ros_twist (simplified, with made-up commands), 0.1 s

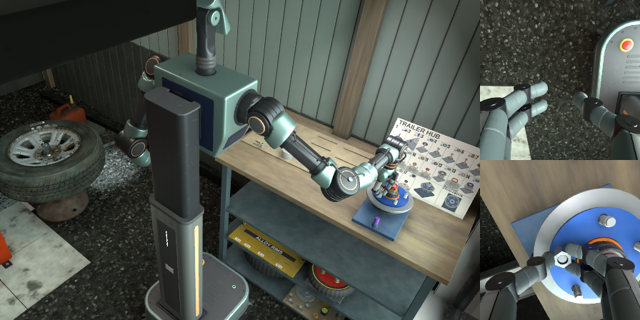R 458 -574 981, 8 -2 -100, 96 -27 8, 10, tips 0 -13 145, 12 14 146, -12 13 147. L 105 330 594, -2 12 -99, -8 -99 -12, 30, tips 0 24 145, 12 -23 147, -12 -23 147. Base. Camera -843 -799 2028, 64 46 -62, 61 -79 6

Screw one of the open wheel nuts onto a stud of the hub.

right_twist: {linear: {x: 0.006, y: -0.003, z: -0.001}, angular: {x: -0.02, y: 0.01, z: -1.86}}
right_gripper: {position: 0.000}
right_thumb: {thumb_x: 0.000, thumb_y: 0.000, thumb_z: 0.000}
right_index: {index_x: 0.000, index_y: 0.000, index_z: 0.000}
right_middle: {middle_x: 0.000, middle_y: 0.000, middle_z: 0.000}
left_twist: {linear: {x: 0.000, y: 0.000, z: 0.000}, angular: {x: 0.00, y: 0.00, z: 0.00}}
left_gripper: {position: 0.030}
left_thumb: {thumb_x: 0.000, thumb_y: 0.000, thumb_z: 0.000}
left_index: {index_x: 0.000, index_y: 0.000, index_z: 0.000}
left_middle: {middle_x: 0.000, middle_y: 0.000, middle_z: 0.000}
cmd_vel: {linear: {x: 0.000, y: 0.000}, angular: {z: 0.00}}
